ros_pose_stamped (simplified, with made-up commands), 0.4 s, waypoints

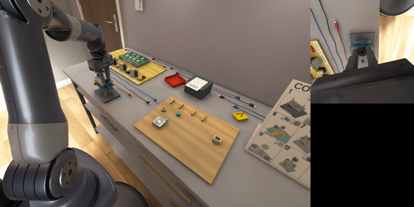R 457 277 125, 0 0 -100, -100 -2 0, 24. Base. Camera 99 -297 522, 60 44 -67, 59 -81 0
pose: {position: {x: 0.4570, y: 0.2767, z: 0.1246}, orientation: {x: -0.714, y: 0.700, z: 0.002, w: 0.002}}
gripper: {position: 0.0236}
base: {forward: 0.0000, left: 0.0000, turn_left: 0.000}

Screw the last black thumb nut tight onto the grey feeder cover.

pose: {position: {x: 0.4568, y: 0.2769, z: 0.1238}, orientation: {x: -0.398, y: 0.917, z: 0.003, w: 0.003}}
gripper: {position: 0.0336}
base: {forward: 0.0001, left: 0.0000, turn_left: 0.000}
